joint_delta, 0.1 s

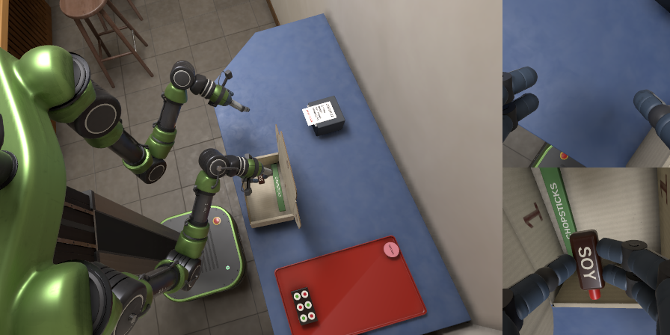R joints -52 6 115 -46 -89 -125, 442 75 122, 26 2 -97, -94 25 -25, 18, tips 0 -17 145, 12 16 146, -12 20 146. L joints 36 -7 140 51 -100 99, 439 348 189, 48 14 -87, 49 -86 13, 76, tips 0 47 145, 12 -46 147, -12 -46 147. Torso joints 664. Base. Camera 411 -268 1137, 1 35 -93, 96 -26 -9

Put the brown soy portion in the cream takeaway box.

R468555372465537425485t500509497i500491497m500495499 L500499501501500500501t500500500i500500500m500500500 B500500500
